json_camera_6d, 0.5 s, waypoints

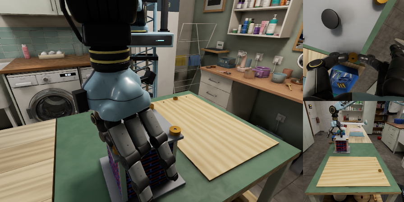R -64 103 330, -1 89 45, 72 32 -62, 22, tips 0 -25 157, 30 109 169, 0 20 159, -30 107 170. Base. Camera 413, 1 -90 -44
{"arm": {"position": [-0.064, 0.103, 0.330], "rotation": [0.695, -0.318, 0.644, 0.719, 0.315, -0.620], "gripper": 0.022, "thumb": [0.000, -0.025, 0.157], "index": [0.030, 0.109, 0.169], "middle": [0.000, 0.020, 0.159], "ring": [-0.030, 0.107, 0.170]}, "base": [0.000, 0.000, 0.000]}

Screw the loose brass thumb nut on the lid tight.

{"arm": {"position": [-0.065, 0.103, 0.330], "rotation": [0.996, 0.043, -0.076, -0.088, 0.443, -0.892], "gripper": 0.007, "thumb": [0.000, -0.020, 0.155], "index": [0.030, 0.096, 0.176], "middle": [0.000, 0.011, 0.156], "ring": [-0.030, 0.101, 0.174]}, "base": [0.000, 0.000, 0.000]}
